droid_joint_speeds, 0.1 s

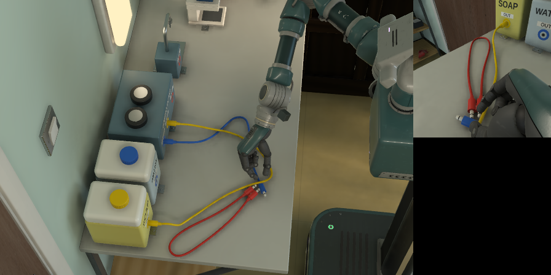R joints 92 50 -121 127 -137 17 -91, 383 37 53, -32 55 -77, 87 50 0, 5, tips 15 32 123, 16 61 124, 6 43 74, -10 40 65, -21 39 59. Torso joints 631. Base. Camera 332 972 1736, 11 -52 -85, -99 -13 -4

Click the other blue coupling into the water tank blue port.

[-0.64, -0.30, 0.48, 0.08, -0.58, 0.66, 0.50, 1.00, 0.004, 0.077, -0.018, 0.013, -0.061, -0.018, -0.002, 0.000, -0.014, 0.000, -0.010, -0.018, 0.004, 0.000, -0.014, 0.001, 0.000, 0.000, 0.00]
